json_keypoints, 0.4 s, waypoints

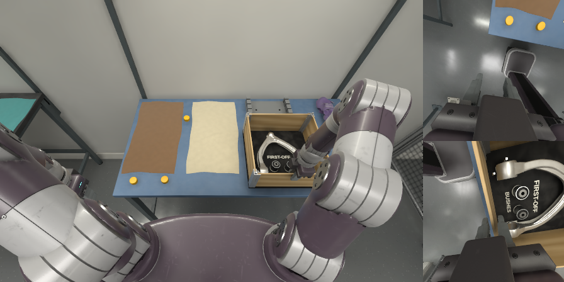R 353 -336 138, 0 1 -100, 100 0 0, 21. L 217 405 268, 0 0 -100, 0 -100 0, 48. Base. Head 0 56. Camera 12 0 890, 56 0 -83, 0 -100 0
{"right": {"points": [353.8, -336.8, 258.2, 332.9, -336.0, 138.3, 374.1, -336.0, 138.2]}, "left": {"points": [217.1, 404.4, 387.8, 216.5, 370.6, 267.8, 216.8, 438.4, 267.8]}, "base": [0.0, 0.0, 0.000], "head": [0.000, 0.977]}

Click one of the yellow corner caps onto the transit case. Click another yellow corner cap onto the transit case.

{"right": {"points": [353.4, -336.9, 261.0, 332.3, -336.1, 141.1, 374.5, -336.2, 141.0]}, "left": {"points": [217.3, 404.1, 387.8, 216.6, 370.4, 267.7, 216.9, 438.3, 267.8]}, "base": [0.1, -0.1, 0.000]}
